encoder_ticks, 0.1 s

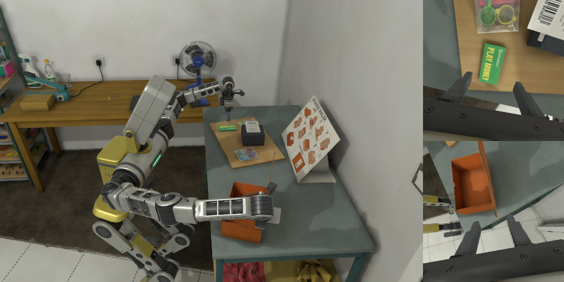R joints 112 22 -103 29 -43 100 -78, 588 -194 254, -1 54 -84, 100 3 0, 49. L joints 101 101 -83 81 -98 106 0, 265 642 118, -1 5 -100, 35 -93 -5, 77. Torso joints 275. Base. Camera 633 -968 1131, -22 78 -59, 96 28 0
3319,2304,876,2381,1557,3188,1160,49,3197,3194,1100,2973,938,3257,2044,77,275,0,0,2048

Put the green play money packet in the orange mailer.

3315,2298,878,2365,1561,3189,1165,49,3193,3200,1094,2979,941,3244,2075,77,275,0,0,2048
